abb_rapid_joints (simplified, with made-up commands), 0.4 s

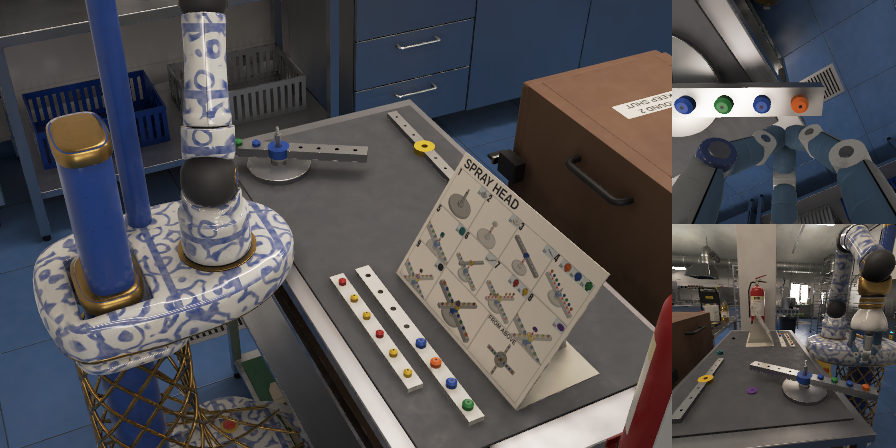R joints -65 24 10 101 -2 55 -45, 190 437 162, -3 1 -100, -49 87 2, 0, tips 0 -7 147, 6 4 148, -7 4 147. Torso joints 578. Base. Camera -294 -1322 1206, 34 72 -61, 90 -43 0
MoveAbsJ [-64.7,24.3,9.6,101.3,-2.4,54.7,-44.6], v10, fine, tool0;
g_MoveTo 0.0;
Set_thumb [0.0,-6.5,147.0];
Set_index [6.1,4.4,147.7];
Set_middle [-7.0,4.4,147.2];
Set_torso [577.7];
Set_base [0.0,0.0,0.0];

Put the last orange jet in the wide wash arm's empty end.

MoveAbsJ [-57.7,19.1,9.1,110.5,-1.3,50.9,-52.4], v200, fine, tool0;
g_MoveTo 26.6;
Set_thumb [0.0,-22.6,146.3];
Set_index [20.0,12.1,146.5];
Set_middle [-19.7,12.1,146.8];
Set_base [0.0,0.1,0.0];
